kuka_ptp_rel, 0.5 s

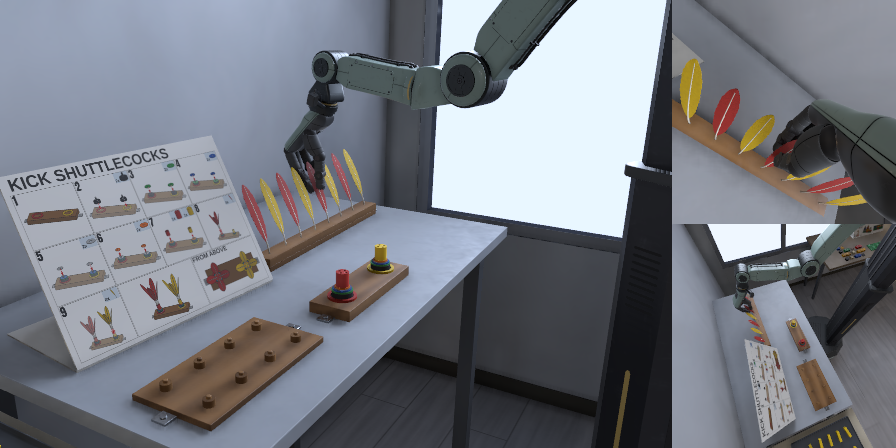R joints -19 30 66 2 -81 -10, 648 220 958, -32 -18 -93, 82 44 -37, 0, tips 20 47 149, 31 66 150, 8 65 150, -13 49 77. Torso joints 832. Base. Camera -632 945 1344, 81 -49 -31, -52 -85 1

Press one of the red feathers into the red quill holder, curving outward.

PTP_REL {A1 -0.02, A2 -0.48, A3 7.53, A4 -0.03, A5 -7.02, A6 0.32}
